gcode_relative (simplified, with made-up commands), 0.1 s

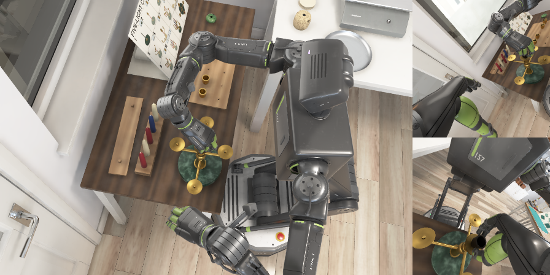R 341 9 231, 0 0 -100, -91 41 -1, 32, tips 15 23 124, 24 69 126, 6 70 126, -10 40 66, -22 39 59. L 361 325 399, 0 0 -100, -76 64 0, 96, tips 15 12 123, 21 -106 124, 4 -106 125, -13 -107 122, -28 -104 102. Base. Camera 382 533 1448, -4 -41 -91, -100 -1 5

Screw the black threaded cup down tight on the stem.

T1 G91 G1 X-0.4 Y0.1 Z-0.5 A0.0 B0.0 C-4.2 S9.1
T1 M100 (thumb) 0.0 -1.8 0.1
T1 M100 (middle) 0.0 2.8 -0.4
